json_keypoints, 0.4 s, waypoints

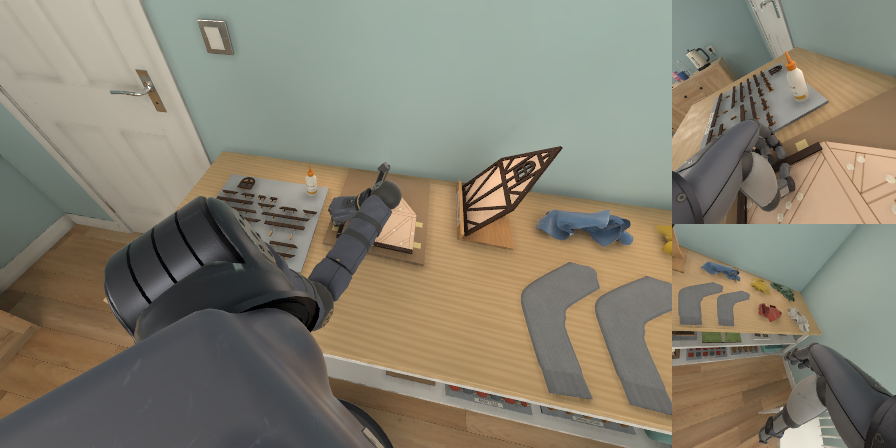R 324 -487 409, 0 0 -100, 100 0 0, 96, tips 15 -12 123, 21 106 124, 4 106 125, -13 107 122, -28 104 102. L 437 506 14, 14 19 -97, 65 -76 -5, 1, tips 18 -34 106, 18 -57 108, 7 -43 69, -10 -41 61, -21 -40 56. Base. Head 55 50. Camera 94 63 653, 37 52 -77, 82 -58 0
{"right": {"points": [324.4, -487.1, 529.0, 266.3, -487.1, 409.0, 382.3, -487.1, 409.0], "thumb": [14.9, -12.0, 123.1], "index": [21.1, 105.6, 124.2], "middle": [3.9, 106.3, 125.3], "ring": [-12.6, 106.7, 121.6], "little": [-28.2, 104.4, 102.2]}, "left": {"points": [420.0, 483.1, 130.2, 444.1, 497.9, 13.1, 430.3, 513.9, 14.2], "thumb": [17.6, -33.8, 106.5], "index": [18.4, -56.7, 108.3], "middle": [6.6, -43.3, 69.0], "ring": [-9.7, -41.4, 61.0], "little": [-21.0, -40.5, 55.5]}, "base": [0.0, 0.0, 0.000], "head": [0.956, 0.874]}

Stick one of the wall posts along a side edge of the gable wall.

{"right": {"points": [324.5, -487.1, 529.0, 266.4, -487.2, 409.0, 382.4, -487.1, 409.0]}, "left": {"points": [418.1, 481.9, 130.7, 441.8, 497.1, 13.6, 428.8, 512.2, 14.7], "thumb": [17.6, -35.3, 105.1], "index": [18.5, -55.1, 106.9], "middle": [6.6, -43.3, 69.6], "ring": [-9.8, -41.0, 61.4], "little": [-20.7, -40.5, 55.5]}, "head": [0.955, 0.873]}
